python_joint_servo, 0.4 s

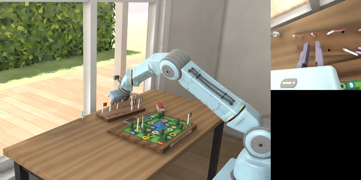R joints -11 54 -32 73 44 32 137, 796 -72 860, 58 -7 -81, -12 -99 0, 17. Torso joints 423. Base. Camera -131 1047 1407, 56 -77 -31, -80 -60 5
arm.servo_j([-0.192, 0.944, -0.553, 1.283, 0.765, 0.563, 2.390])
arm.gripper.move(0.017)
torso.move(0.423)
base.move(0.000, 0.000, 0.000)

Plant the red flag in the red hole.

arm.servo_j([-0.164, 1.068, -0.556, 1.141, 0.771, 0.583, 2.425])
